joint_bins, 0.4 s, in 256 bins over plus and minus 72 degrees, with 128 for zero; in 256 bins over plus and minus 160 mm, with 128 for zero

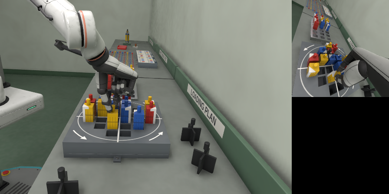R joints 7 19 101 25 73 -125, 599 84 146, 1 4 -100, 26 96 4, 3, tips 21 47 177, 23 79 179, 9 64 89, -14 61 80, -31 59 72. Torso joints 461. Camera 907 -492 443, -29 88 -37, 94 34 7

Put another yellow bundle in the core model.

126 124 128 126 130 132 18 128 123 128 127 135 128 128 127 129 128 127 130 128 127 130 128
